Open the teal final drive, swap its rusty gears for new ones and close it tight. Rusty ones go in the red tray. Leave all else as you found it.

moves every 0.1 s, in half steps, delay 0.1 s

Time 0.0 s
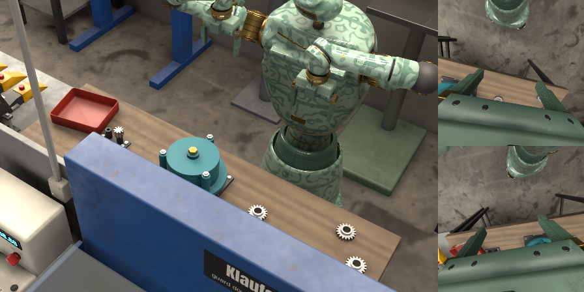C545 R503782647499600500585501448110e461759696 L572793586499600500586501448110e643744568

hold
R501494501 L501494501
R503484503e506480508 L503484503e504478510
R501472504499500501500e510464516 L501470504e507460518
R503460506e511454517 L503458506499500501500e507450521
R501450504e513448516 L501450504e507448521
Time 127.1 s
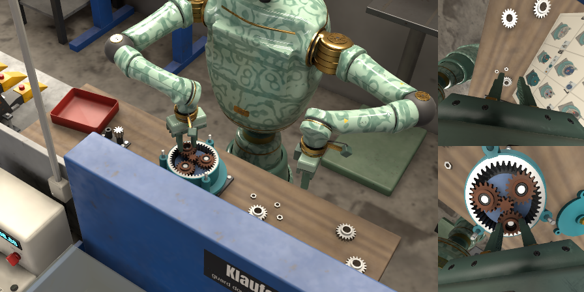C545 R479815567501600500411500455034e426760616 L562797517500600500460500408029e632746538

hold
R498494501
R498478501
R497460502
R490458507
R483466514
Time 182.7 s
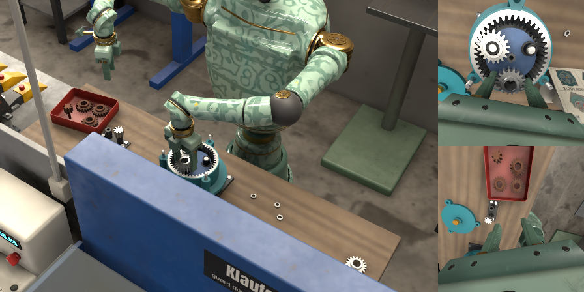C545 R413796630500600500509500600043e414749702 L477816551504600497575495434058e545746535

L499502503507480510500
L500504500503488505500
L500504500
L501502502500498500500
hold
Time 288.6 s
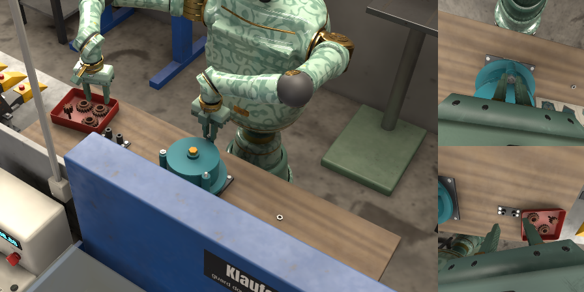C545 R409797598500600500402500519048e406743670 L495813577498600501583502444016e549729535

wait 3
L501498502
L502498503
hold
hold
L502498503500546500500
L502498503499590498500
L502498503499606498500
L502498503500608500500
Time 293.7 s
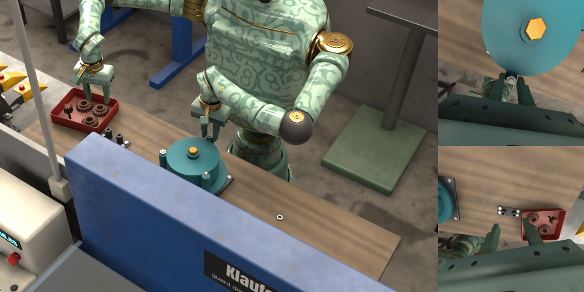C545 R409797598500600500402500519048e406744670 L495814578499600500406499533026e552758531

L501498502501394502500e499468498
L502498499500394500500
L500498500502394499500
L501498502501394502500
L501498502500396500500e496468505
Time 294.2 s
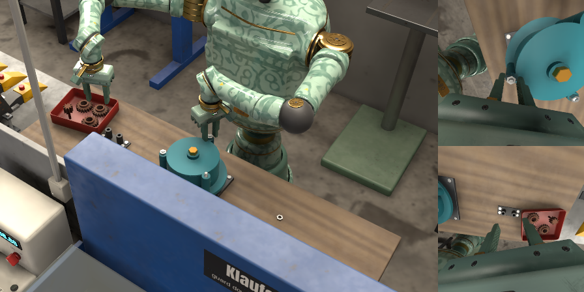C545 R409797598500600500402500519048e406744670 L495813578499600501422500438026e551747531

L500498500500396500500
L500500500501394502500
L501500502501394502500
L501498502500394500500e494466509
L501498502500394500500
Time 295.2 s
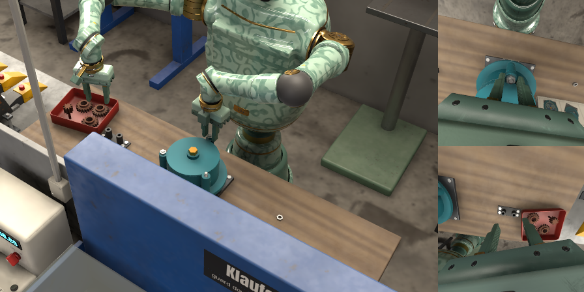C545 R409797598500600500402500519048e406743670 L495813578499600501582501443026e548728536

L501500502500500500474
hold
hold
hold
L501498502501508502500
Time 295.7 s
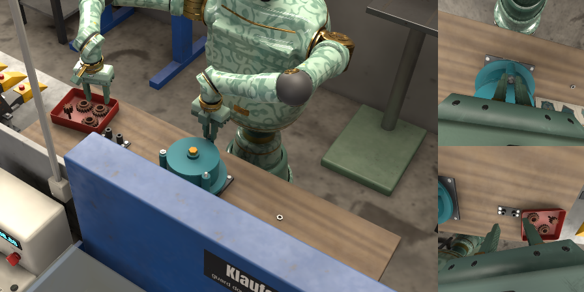C545 R409797598500600500402500519048e406743670 L495814578499600500583501445016e548728536

L501498502502546499500
L501500502500586500500
L501500502500604500500e507544486
L501500502500608500500
L499500503500608500500
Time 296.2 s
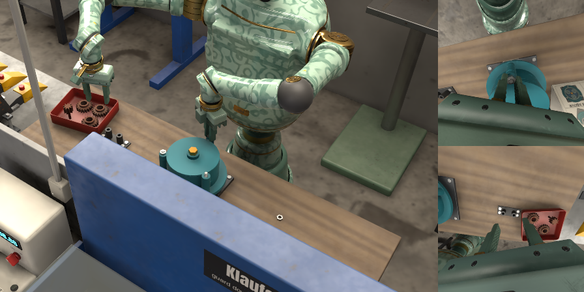C545 R409797598500600500402500519048e406743670 L495814578499600501543501410016e550734534

L499500503500606500500
L499500503500606500500
L499500503499608498500
L499500503499608498500
L499500503500608500500e505544497
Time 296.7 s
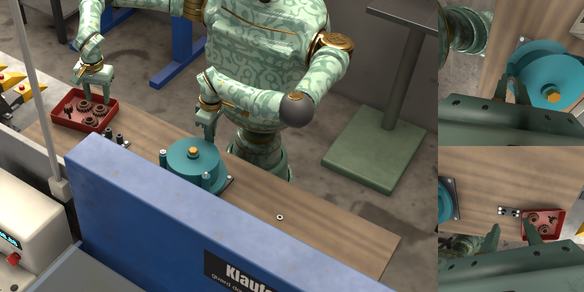C545 R409797597500600500402500519048e406743670 L495813577499600501446500416016e551744531

L499500503500606500500
L499500503500606500500
L501500504500608500500
L501500504500608500500
L501500504500608500500e502542503
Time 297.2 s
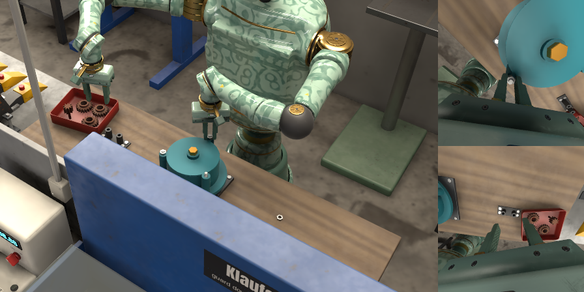C545 R409797598500600500402500519048e406743670 L495813577499600500400499502016e552754531

L501500504500608500500
L501502504499606498500
L501502504499600498500
L501502504502562499500
L502500503502522499500
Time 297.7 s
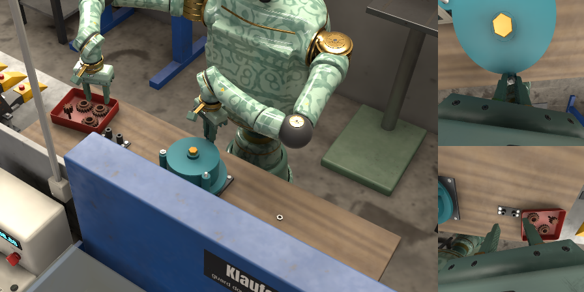C545 R409797598500600500402500519048e406743670 L495813577498600500447499585016e553763532

hold
hold
L502500503500508500500
L502500503500518500500e499516503
L501500504500522500500
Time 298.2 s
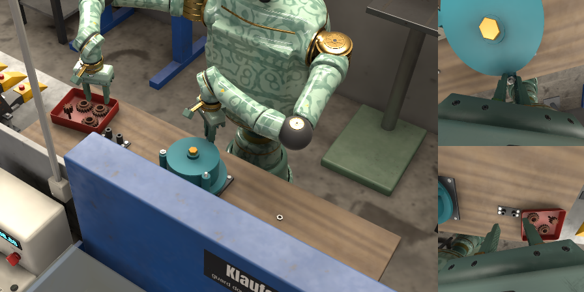C545 R409797598500600500402500519048e406743670 L495813577498600500458499591016e553764532

L501500504500524500500
L502502503500524500500
L502502503500524500500
L502502503502524499500
L502502503502522499500
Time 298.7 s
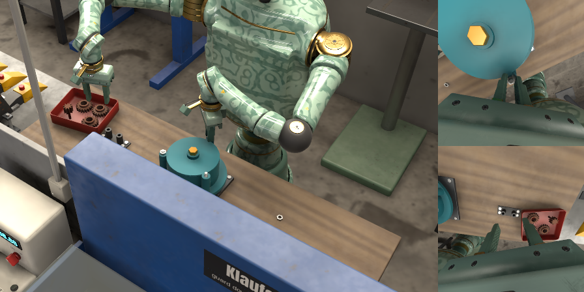C545 R409797598500600500402500519048e406744670 L495813577498600501478499598016e553767533

L502502503500518500500
L502502503500514500500
L501500502500498500500
hold
hold
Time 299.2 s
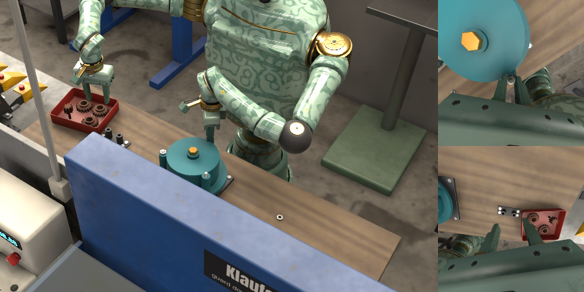C545 R409797598500600500402500519048e406744670 L495813577498600501489499599016e553768533

hold
hold
L501500502500498500510
hold
hold
L500498500
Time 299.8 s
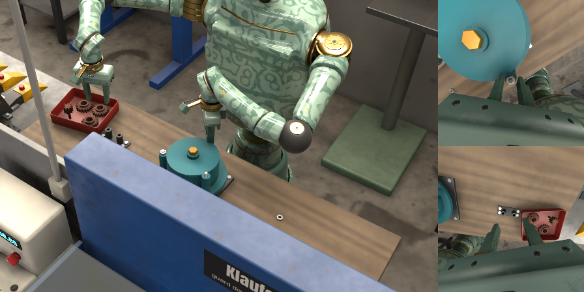C545 R409797598500600500402500519048e406744670 L495814578498600501487499599026e553768533

hold
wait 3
L502480499
L503462498500496500500
L510462493500486500500
L517472486502476499500
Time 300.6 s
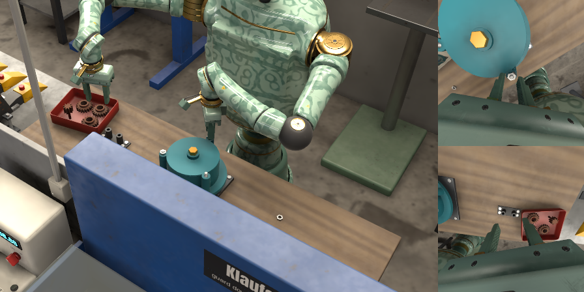C545 R409797598500600500402500519048e406744670 L496808577498600501485499599026e553764532

L528486477502464499500
L536500467500452500503
L550512452500432500500e567492477
L562516442500412500500e587496476
L567522439502408499500
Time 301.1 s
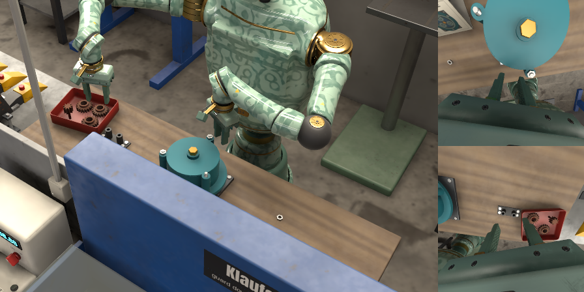C545 R409797598500600500402500519048e406744670 L505808567498600501440498580029e564758527

L564526441502410499500
L562536442500412500500
L564546441499410498500
L569556438501404497500
L571560434502400499500
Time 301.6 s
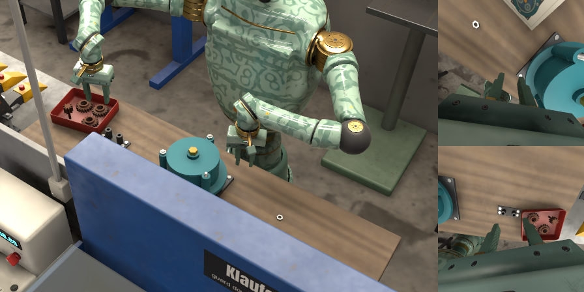C545 R409797598500600500402500519048e406743670 L523818550498600501400498505029e590759524

L573562433500398500500
L573562433499396498500
L571560434499400498500
L565554438500408500500
L552542451500428500500
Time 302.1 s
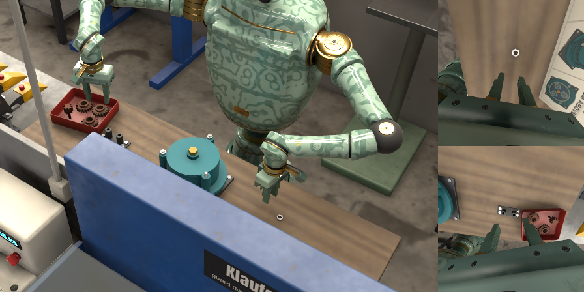C545 R409797598500600500402500519048e406743670 L542835531499600501439500421029e613763529

L536528467500450500500
L518514483499474498500
hold
hold
hold
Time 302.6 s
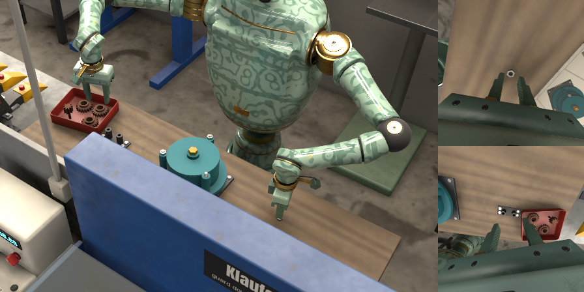C545 R409797598500600500402500519048e406743670 L549841525499600501467501405029e619764532

L499502503500508500497
L499506503501514502500
L501512502501510502500
L500518500500506500500
L500528500
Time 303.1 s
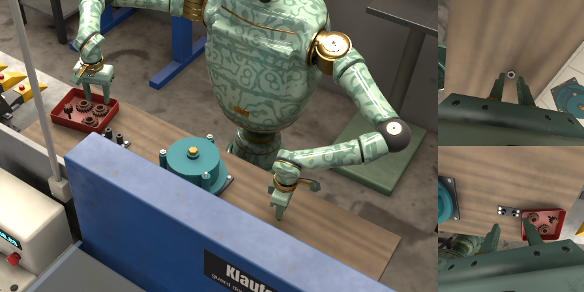C545 R409797598500600500402500519048e406743670 L549843525499600501461501408026e619765532

L500532500
L501522502
hold
hold
L500498500500500500474
hold
